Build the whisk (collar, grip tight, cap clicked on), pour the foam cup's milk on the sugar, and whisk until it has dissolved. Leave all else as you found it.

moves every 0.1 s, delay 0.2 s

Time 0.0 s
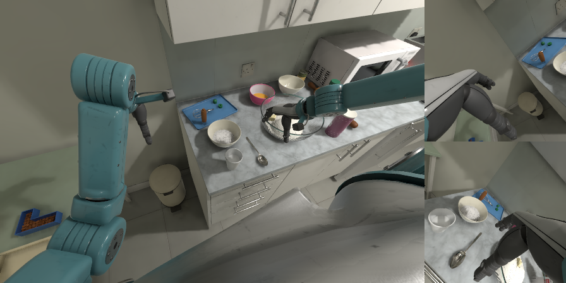C552 R559618356500600500454500589096t515488623i521606624m504606625e615524299 L452585330500600500546500411096t515512623i521394624m504394625e445589261 E472552

hold
R493496500500502500500 L491502498500499500500e490501498
R483490499500505500500 L478504494500498500500e475504495
R469482499500509500500 L462507489500497500500e464506490
R459476499500513500500 L450509485500497500500e451506485
R456474498500515500500e497579506 L444510484500496500500e441502480
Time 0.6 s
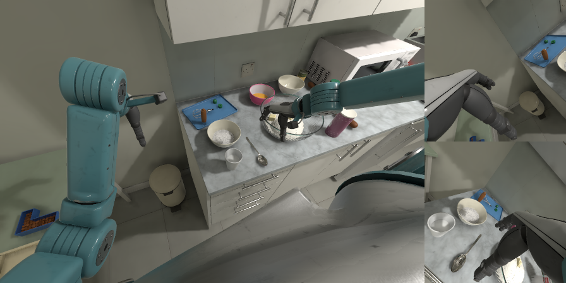C552 R549612356500600500462500593096t515488623i521606624m504606625e615528300 L441588327500600500549500413096t515512623i521394624m504394625e436590259 E472552

R457474498500515500500e481594512 L443509484500496500500e437496475
R456474498500514499500 L444509484500495500500e440491471
R454473498500514499500 L442510483500495500500e451494468
R456475497500513499500 L439511483499495500500
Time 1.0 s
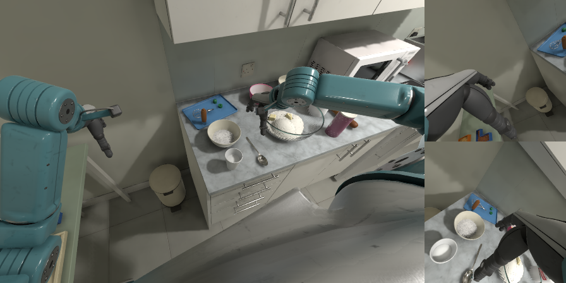C552 R533602355499600500480500598096t515488623i521606624m504606625e607562305 L420591321500600500554500416096t515512623i521394624m504394625e410589249 E472552

R467481498500510499500 L439511483500496500500
R481489499500506499500 L446510484500496500500
R494496499500503500500 L461507488500497500500
L477503493500498500500
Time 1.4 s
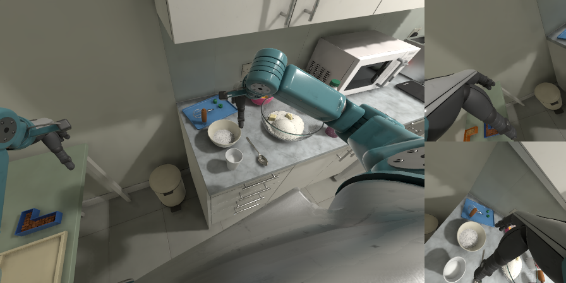C552 R519594354500600500495500600096t515488623i521606624m504606625e587575317 L393596313500600500560500420096t515512623i521394624m504394625e398589236 E472552

R501501500 L491502497
L498501500
hold
R500500500
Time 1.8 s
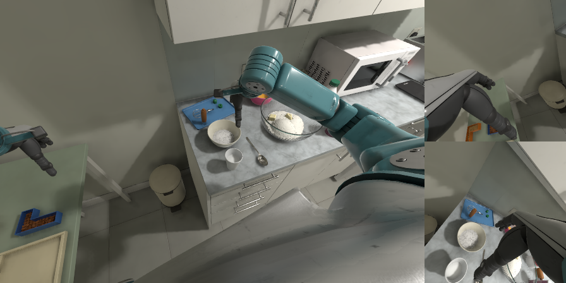C552 R519594354500600500496500600096t515488623i521606624m504606625e586575317 L389597312501600500561500420096t515512623i521394624m504394625e396589233 E472552

hold
R500503500 L500503500
R500509500e497514499 L500509500e502510501
R500517500e495526499 L500517500e503520503
R500523501e494532499 L500523500e504527504
R500527501e496532498 L500527501e504528502
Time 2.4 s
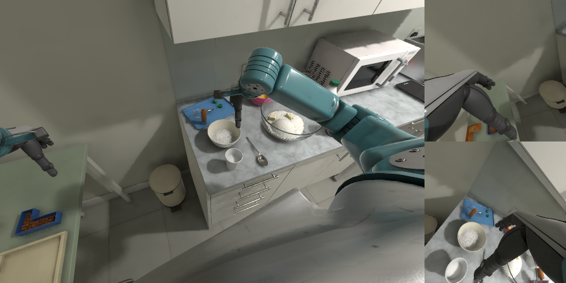C552 R519594354500600500496500600096t515488623i521606624m504606625e585577316 L389597312500600500561500421096t515512623i521394624m504394625e397590233 E472552

R500528500e496532497 L500528500e504528501
R500524500e496529499 L500524500e503526502
R500523500e496527500 L500523500e502525502
R500523500e496527500 L500523500e501525502
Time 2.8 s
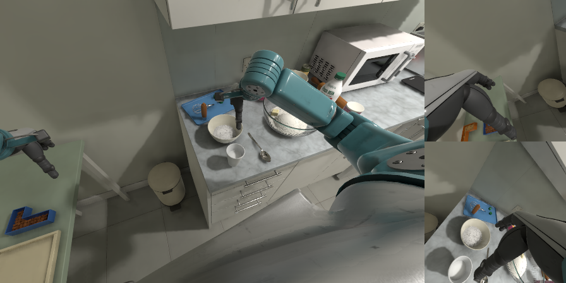C552 R520596353500600500496500600096t515488623i521606624m504606625e585580314 L389598311500600500561500421096t515512623i521394624m504394625e399592232 E472552

R500523500e496528500 L500523500e501525502
R500522500e495528500 L500521500e501524504
R500522500e495528500 L500521500e502525504
R500521500e495528501 L500521500e502525504
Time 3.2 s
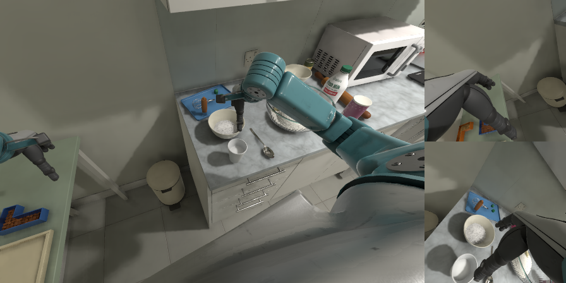C552 R520596352500600500496500600096t515488623i521606624m504606625e584584312 L390599310500600500561500420096t515512623i521394624m504394625e400594232 E472552

R500517500e493527502 L500517500e501523506
R500510500e492522502 L500510500e501517506
Re494512501 L500503500e502508504
hold
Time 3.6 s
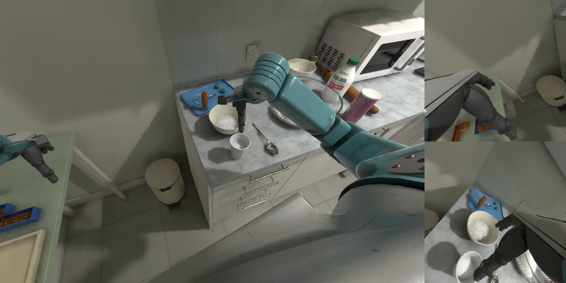C552 R521594350500600500496500600096t515488623i521606624m504606625e583585311 L391597308500600500561500420096t515512623i521394624m504394625e402594232 E472552

R501500499
hold
L500501500
hold
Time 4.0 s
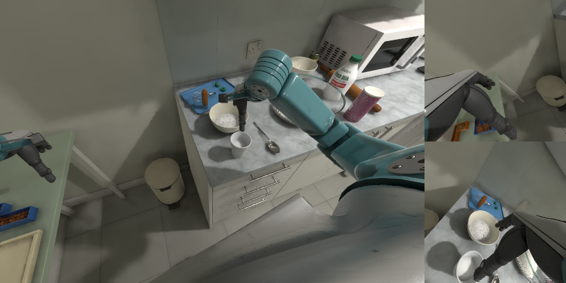C552 R521593350500600500496500600096t515488623i521606624m504606625e582585311 L391596308500600500561500420096t515512623i521394624m504394625e402594232 E472552

R500500500 B500498494
B501493481
B503488465
B503483452
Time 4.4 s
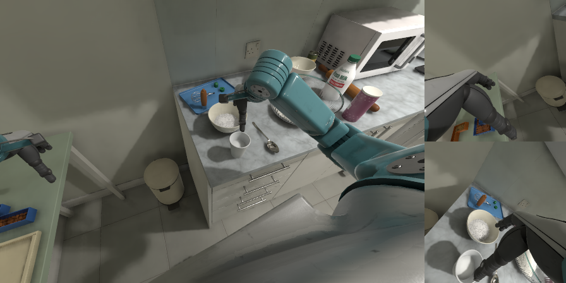C552 R522593350500600500496500600096t515488623i521606624m504606625e583585311 L391596308501600500561500420096t515512623i521394624m504394625e403594233 E472552

B503480442
B504478434
B504476431
B504476432
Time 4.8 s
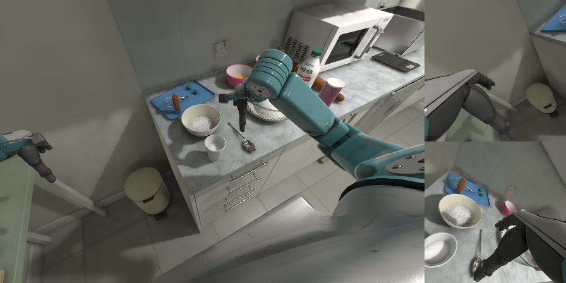C552 R521593350500600500496500600096t515488623i521606624m504606625e582585311 L391596308500600500561500420096t515512623i521394624m504394625e402594232 E472552

B503478437
B503482445
B502486457
B502490471
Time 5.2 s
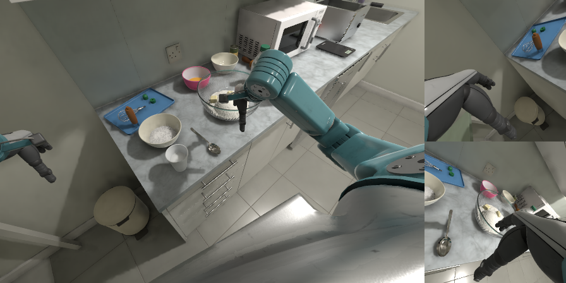C552 R521593350499600500496500600096t515488623i521606624m504606625e582585310 L391596307500600500561500420096t515512623i521394624m504394625e402594232 E472552

B501495486
B501497491
B504496483
B507491468
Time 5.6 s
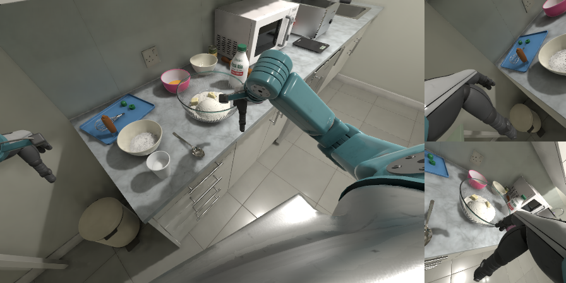C552 R521593350500600500496500600096t515488623i521606624m504606625e582585311 L391596308500600500561500421096t515512623i521394624m504394625e402594232 E472552

B510486453
B512482441
B514480434
B514480431
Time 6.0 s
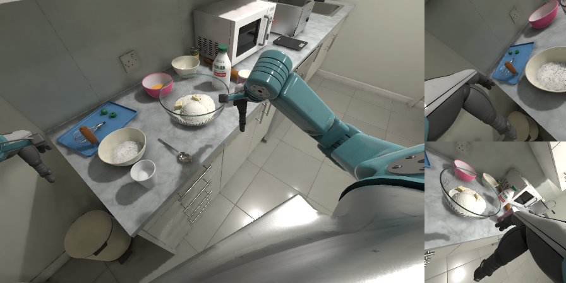C552 R521593350500600500496500600096t515488623i521606624m504606625e582585311 L391596307500600500561500420096t515512623i521394624m504394625e402594232 E472552

B514480432
B513482437
B511484446
B508488457
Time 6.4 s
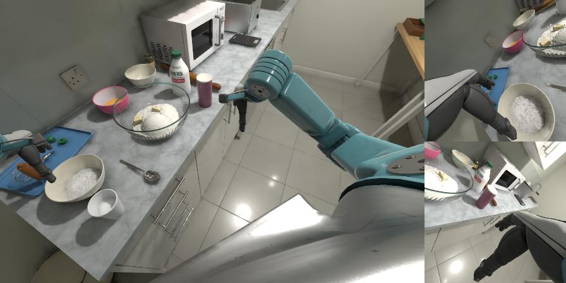C552 R521594349500600500496500600096t515488623i521606624m504606625e580585311 L391596307500600500561500420096t515512623i521394624m504394625e401594229 E472552

B506492471
B503496487
hold
hold
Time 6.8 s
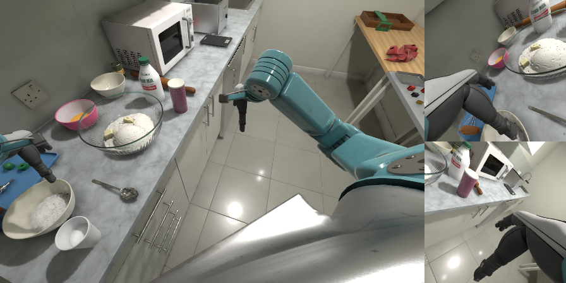C552 R521593350500600500496500600096t515488623i521606624m504606625e582585310 L391596307500600500561500421096t515512623i521394624m504394625e402594232 E472552

hold
hold
hold
hold
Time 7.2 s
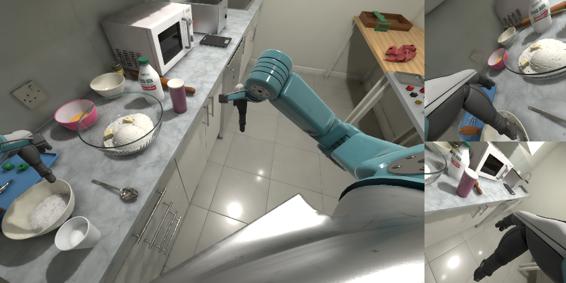C552 R521593350500600500496500600096t515488623i521606624m504606625e582585311 L391596307500600500561500420096t515512623i521394624m504394625e402594232 E472552

hold
E505499
E524495
E555489
E589482
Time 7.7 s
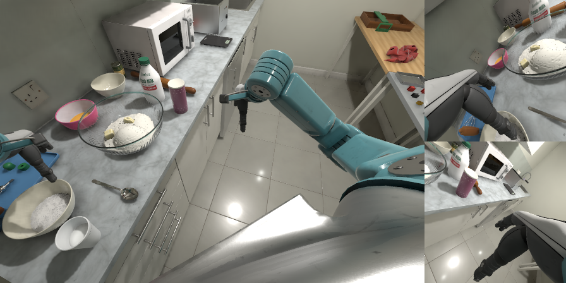C552 R525594349500600500499500600096t515488623i521606624m504606625e584585308 L393596311500600500558500419096t515512623i521394624m504394625e402594235 E474551

E615476
E629473
E628473
E612477
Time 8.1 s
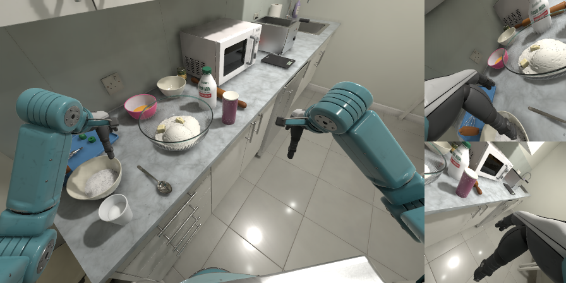C546 R580596319500600500548500588096t515488623i521606624m504606625e612588255 L447599351500600500510500401096t515512623i521394624m504394625e417596281 E504545

E583483
hold
hold
hold
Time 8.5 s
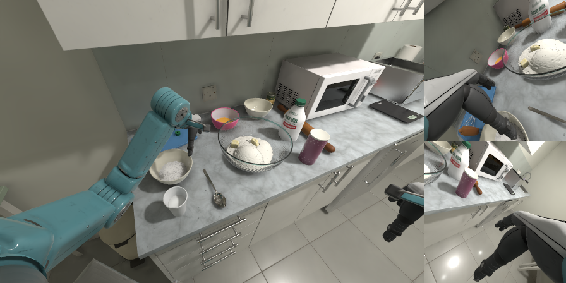C542 R606597287500600500574500567096t515488623i521606624m504606625e614589215 L490600361500600500477500403096t515512623i521394624m504394625e439598304 E523541

hold
hold
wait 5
R500505501t500505501i500495501m500494500 L492502508500496501500t500495501i500505501m500506500
R500509503t500511501i500489501m500489500e502498496 L483505517500492502500t500489501i500511501m500511500
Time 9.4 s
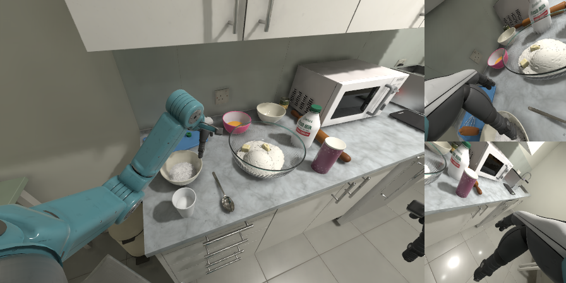C542 R607597284500600500576500565096t515488623i521606624m504606625e614589213 L494600361500600500475500403096t515512623i521394624m504394625e441598306 E524541

R499508502t500511501i500488501m500488500 L474508526500487503500t500489501i500512501m500512500
Rt500513500i500488500m500488500 L469510531499484504500t500487500i500512500m500512500
Rt500512500i500489500m500488500 L465511534499483504500t500488500i500511500m500512500
Rt500512500i500489500m500488500 L465511535500482504500t500492500i500505500m500507500
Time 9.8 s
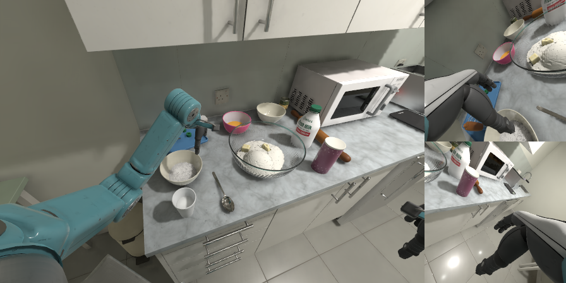C542 R607600285500600500576500565078t515500624i521592626m504594625e614589211 L484603371496600498492498400078t515500624i521408626m504406625e439596307 E524541

Rt500513500i500489500m500488500 L465511535500482504500t500489500i500507500m500504500
Rt500512500i500489500m500488500 L465510535500483504500t500498500i500501500m500502500
Rt500503500i500498500m500499500 L465510535500483505500t500495500i500503500m500502500
Rt501515498i500490499m500495499 L465511535500482505500t501481498i500513499m500509499
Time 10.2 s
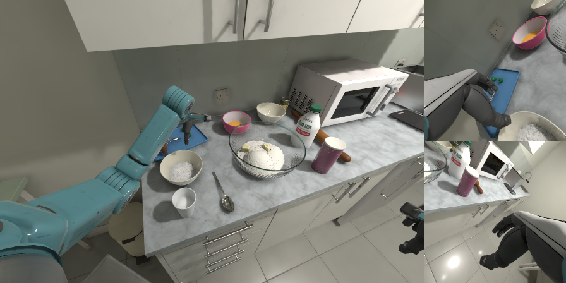C542 R607600285500600500576500565048t515515624i521579626m504579625e614589211 L469608385491600496517497402058t515488624i521416626m504414625e438592311 E524541

Rt500501500i500497500m500497500 L465511535501483504500t500498500i500501500m500501500
Ri500499500m500498500 L466513534501483504500t500504500i500499500m500501500
Rt501511498i500491498m500494499 L468519530500485504500
Rt500499500i501500500m500499500 L472525524500488503500
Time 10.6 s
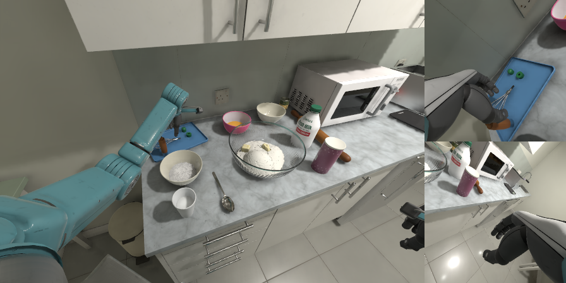C542 R607600285500600500576500565036t516522624i521573625m504575625e614589211 L455612398487599493539498408045t516480624i521422625m504419625e440584317 E524541

Ri500501500m500499500 L482524513501493502500
L493519504501497501500
L499511500
hold
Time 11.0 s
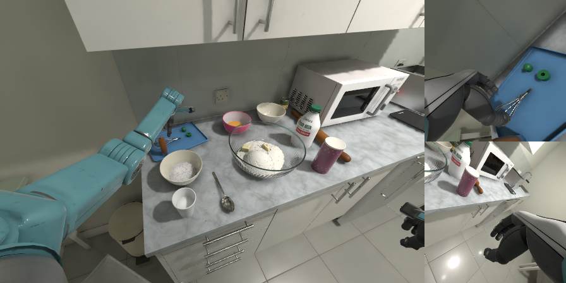C542 R607600285500600500576500565036t515522624i521572625m504573625e614589211 L445621406485598490552499415055t515488624i521418626m504418625e443580320 E524541

hold
hold
hold
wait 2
L499507499
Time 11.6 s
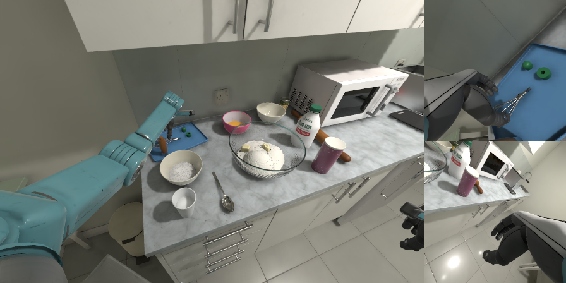C542 R607600285500600500576500565038t515520624i521573625m504573625e614589211 L445623406485598490552500415055t515488624i521418626m504418625e443580320 E524541

L498515499
L497521498
L497522498
L497520498
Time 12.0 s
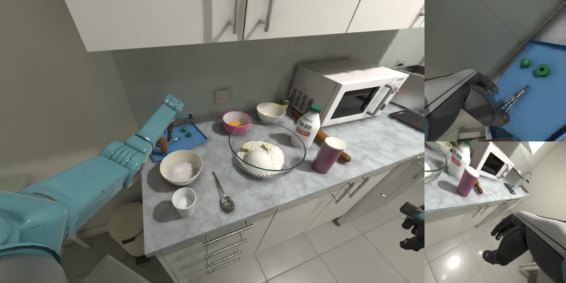C542 R607600285500600500576500565038t515520624i521573625m504573625e614589211 L445628406485598490552500415055t515488624i521418626m504418625e443582319 E524541

L498514499
L499507500
hold
L500500500
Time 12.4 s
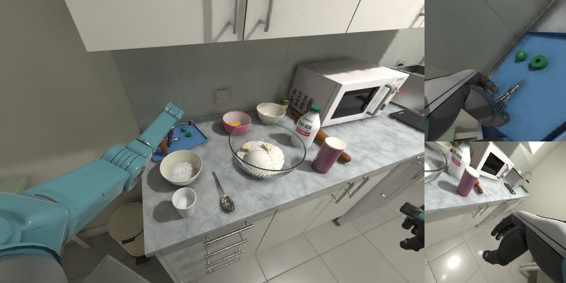C542 R607600285500600500576500565038t515520624i521573625m504573625e614589211 L444635405485598490553500415055t515488624i521418626m504418625e443583318 E524541

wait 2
Lt500495500i500505500m500505500
hold
Lt500495500i500505500m500505500
Lt500496500i500505500m500505500
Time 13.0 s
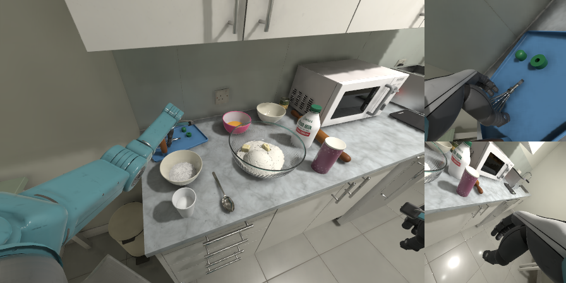C542 R607600285500600500576500565038t515520624i521573625m504573625e614589211 L444635405485598490552500415048t515485624i521422626m504422625e443583318 E524541

Lt500496500i500505500m500505500
Lt500496500i500506500m500505500
Lt500496500i500506500m500505500
Lt499496500i500506500m500505500
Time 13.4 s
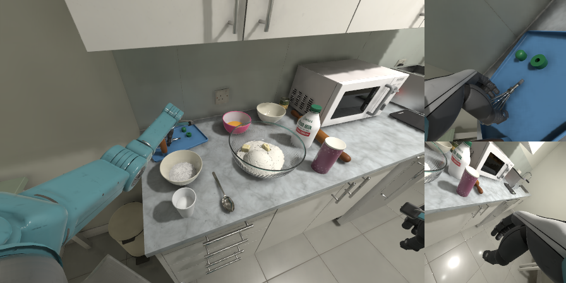C542 R607600285500600500576500565038t515520624i521573625m504573625e614589211 L444635405485598490552500415039t516481624i521427626m504427625e443583318 E524541

Lt499496500i500506500m500505500
Lt500496500i500506500m500505500
Lt500495500i500506500m500505500
Lt500495500i500506500m500505500
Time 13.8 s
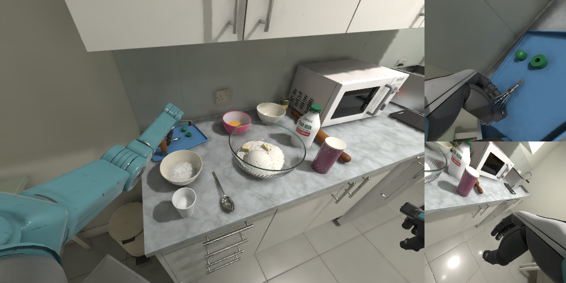C542 R607600285500600500576500565038t515520624i521573625m504573625e614589211 L444635405485598490552500415027t515476624i521435626m504433625e443583318 E524541

Lt500498500i500506500m500505500
Lt500493498i500505498m500502499
Lt501492498
Lt501487498i500506498m500503499
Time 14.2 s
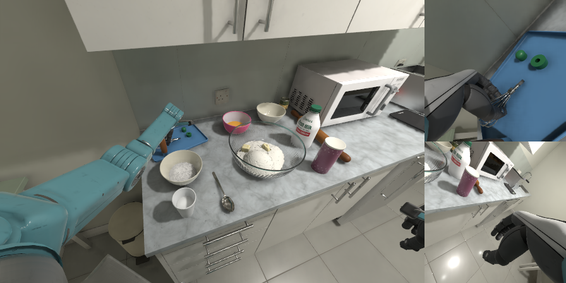C542 R607600285500600500576500565038t515520624i521573625m504573625e614589211 L444634405485598490552500415022t515475625i521439626m504436626e443583318 E524541

Lt501488497i500508498m500505498
Lt501487497
Lt501487497i499509497m500506498
hold
Lt501485496i499510497m500507498
hold
Lt501483495i499511496m500508497
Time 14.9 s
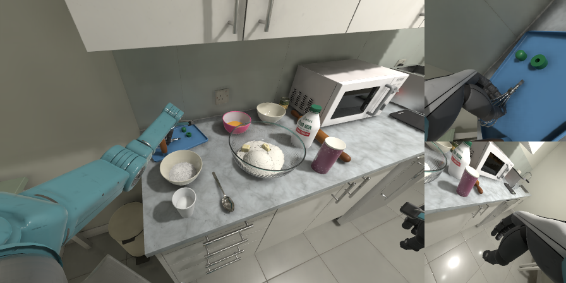C542 R607600285500600500576500565038t515520624i521573625m504573625e614589211 L444635405485598490552500415021t515473624i521439626m504436626e443583318 E524541

Lt501482495i499512496
Lt502481495i499513496
Lt502480494m501509496
hold
Lt502478493i500514494
hold
Lt502476493i499516494m500510496
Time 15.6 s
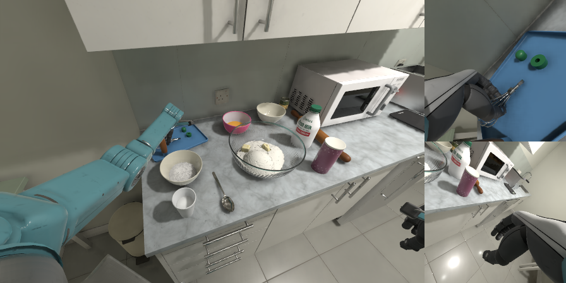C542 R607600285500600500576500565038t515520624i521573625m504573625e614589211 L444635405485598490552500415020t515473624i521439626m505436626e443583318 E524541

hold
Lt502474491
Li499517493m500511495
hold
L500498500
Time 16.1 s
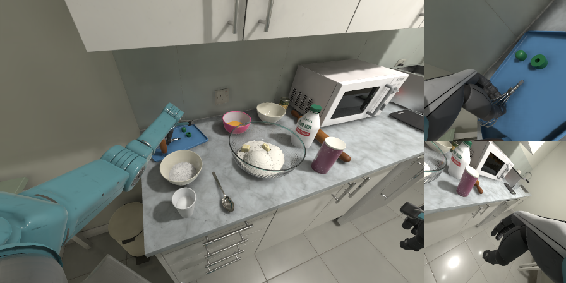C542 R607600285500600500576500565038t515520624i521573625m504573625e614589211 L444635405485598490552500415019t515472624i521440625m504436626e443583318 E524541

L502485501
L504469501
L507451502501499500500
L510440501
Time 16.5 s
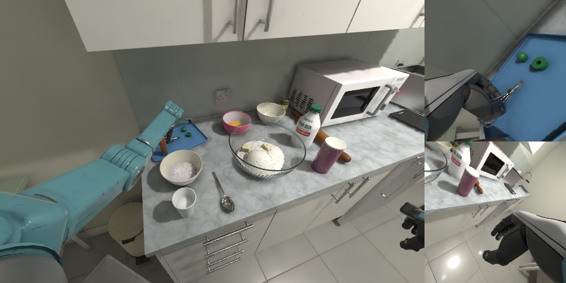C542 R607600285500600500576500565038t515520624i521573625m504573625e614589211 L444628405485598490552500415017t515471624i521440625m504437625e443582318 E524541

L515437495501500498500e498485508
L521443485501502495500
R500500500 L529460469502503490500
L537478455503504486500
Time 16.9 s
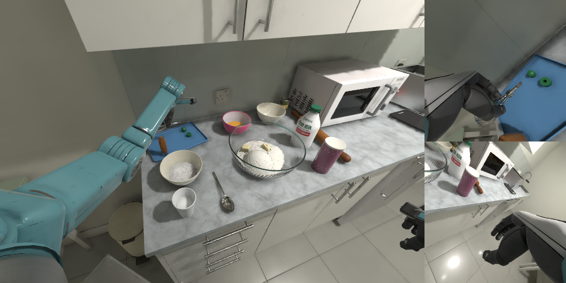C542 R607600285500600500576500565038t515520624i521573625m504573625e614589211 L451603403488599493552500415017t515471624i521440625m504437625e442578321 E524541

L541489448504504483500
L542492448505505481500
L542495451506506478500
L542497454506506475500
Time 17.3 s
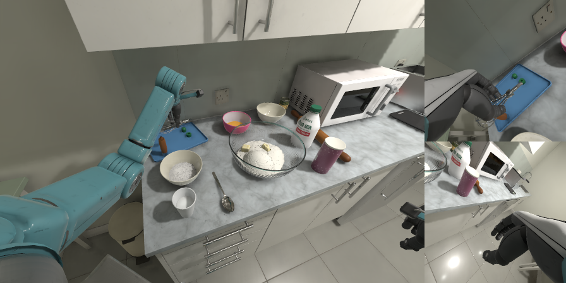C542 R607600285500600500576500565038t515520624i521573625m504573625e614589211 L470596381515599501544494411017t515471624i521440625m504437625e442590313 E524541

L543499455506507473500
L543500457507507473500e505531463
L542500458507507473500e493527462
L542500458507507473500e486524461
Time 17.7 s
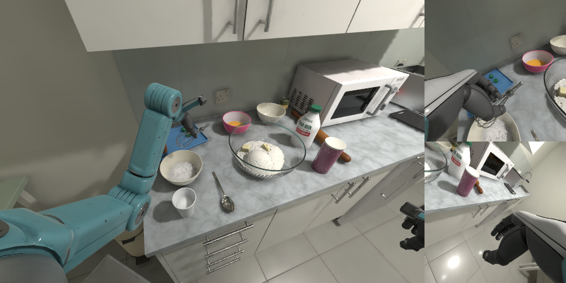C542 R607600285500600500576500565038t515520624i521573625m504573625e614589211 L489594363550586508532490406017t515471624i521440625m504437625e446604298 E524541

L543500458507507473500e484521458
L544500458507508473500e483519456
L544500458507508473500e482515455
L543501458507507473500e484512454
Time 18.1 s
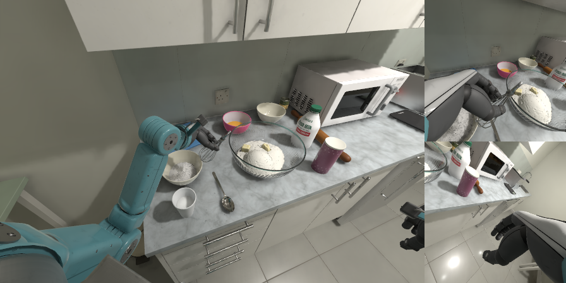C542 R607600285500600500576500565038t515520624i521573625m504573625e614589211 L509593345580560509518490402017t515471624i521440625m504437625e439613281 E524541

L544501458508507473500e486509456
L545501458508507473500e489505461
L547502458508507474500e494503468
L546503458508507475500e506503468
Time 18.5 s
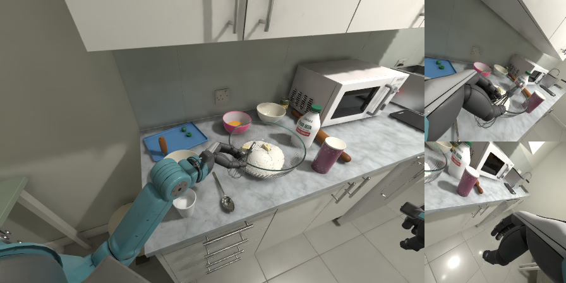C542 R607600285500600500576500565038t515520624i521573625m504573625e614589211 L526592330596529506507496400017t515471624i521440625m504437625e434617263 E524541

L536502466506506481500e513503473
L524501478504504487500e512501481
L511500490
Lt501476492m501511496
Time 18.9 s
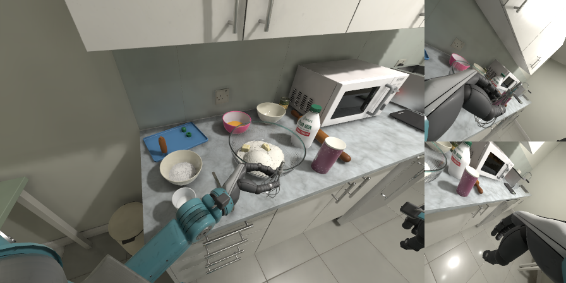C542 R607600285500600500576500565038t515520624i521573625m504573625e614589211 L542592315600500499499504400017t515471624i521440625m504437625e438618252 E524541

hold
L500500501
hold
hold
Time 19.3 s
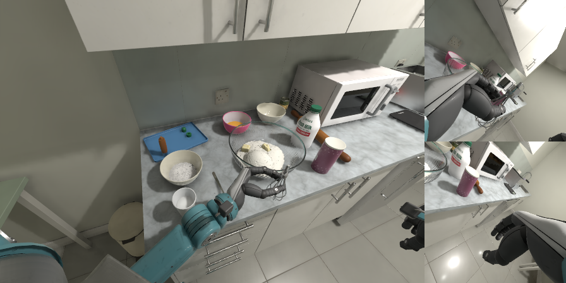C542 R607600285500600500576500565038t515520624i521573625m504573625e614589211 L542592314600500499499504400017t515471624i521441625m505437626e438618251 E524541

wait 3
B500500503
B499501512
B499502525
B499502538
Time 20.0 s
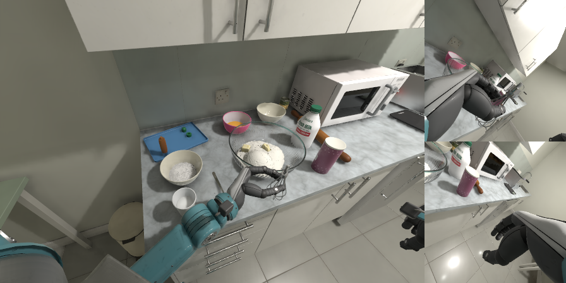C542 R607600285500600500576500565038t515520624i521573625m504573625e614589212 L542592315600500499499504400017t515471624i521441625m505437626e438618251 E524541

B499503549
B498504558
Li499515494m500512494 B497504565
B497504570
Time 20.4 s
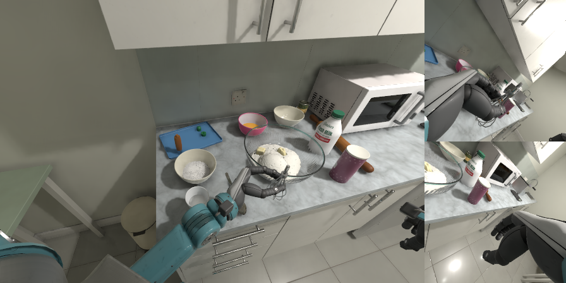C542 R607600285500600500576500565038t515520624i521573625m504573625e614589214 L542592315600500499499504400017t515471624i521441625m505437626e437618250 E524541

B498504573
B498504574
B497504572
R500499500500499500500 L500500500500500499500 B497504567
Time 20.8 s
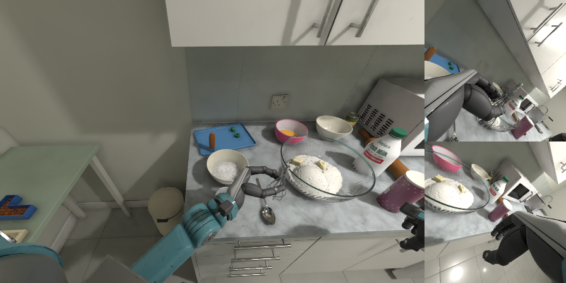C542 R607600285500600500576500565038t515520624i521573625m504573625e614589211 L542592315600500499499504400017t515471624i520441625m505437625e438618251 E524541

B498504559
B499503550
B499502540
B499501529
